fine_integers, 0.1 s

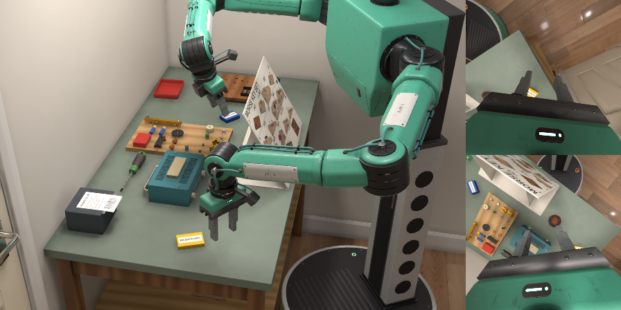R 515 -69 313, -33 -9 -94, -26 97 0, 53. L 624 324 191, 0 1 -100, 93 38 0, 48. Base. Camera 983 1521 1245, -25 -79 -55, -95 31 0
51461,-6854,31330,3593,-27712,685,5266,62410,32440,19082,-17534,-26060,-100,4815,0,0,0

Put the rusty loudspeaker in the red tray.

51364,-5853,26590,3592,-27739,678,5266,62431,32455,19057,-17534,-26058,-96,4816,4,-8,3
